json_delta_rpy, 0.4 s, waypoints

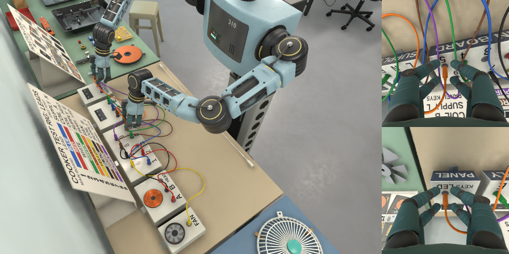R 495 -382 88, 31 0 -95, -2 100 0, 17, tips 19 -17 131, 19 17 131, -19 17 131, -19 -17 131. L 490 -76 90, 31 -7 -95, 23 97 0, 18, tips 19 17 131, 19 -17 131, -19 -17 131, -19 17 131. Base. Camera 663 572 912, -36 -48 -80, -83 55 4

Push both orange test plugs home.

{"right": {"position": {"x": 0.2, "y": 0.9, "z": 0.7}, "grip": 0.08, "thumb": {"thumb_x": 0.0, "thumb_y": 4.0, "thumb_z": 0.0}, "index": {"index_x": 0.0, "index_y": -5.0, "index_z": 0.0}, "middle": {"middle_x": 0.0, "middle_y": -5.0, "middle_z": 0.0}, "ring": {"ring_x": 0.0, "ring_y": 5.0, "ring_z": 0.0}}, "left": {"position": {"x": 0.2, "y": -0.5, "z": -0.7}, "grip": 0.08, "thumb": {"thumb_x": 0.0, "thumb_y": -4.0, "thumb_z": 0.0}, "index": {"index_x": 0.0, "index_y": 6.0, "index_z": 0.0}, "middle": {"middle_x": 0.0, "middle_y": 5.0, "middle_z": 0.0}, "ring": {"ring_x": 0.0, "ring_y": -4.0, "ring_z": 0.0}}, "base": {"forward": -0.1, "left": -0.1, "turn_left": 0.0}}
